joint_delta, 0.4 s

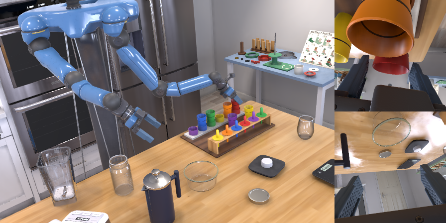R joints -42 65 28 33 -57 -39, 603 390 287, 13 73 -67, -95 27 12, 94. L joints 95 24 77 -12 -65 -161, -15 843 109, -24 57 -79, -92 -38 0, 68. Torso joints 826. Base. Camera 1955 546 1049, -89 -6 -44, -1 99 -11

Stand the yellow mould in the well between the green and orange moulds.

R500507484502507495500 L464551483480458529500 B500500500
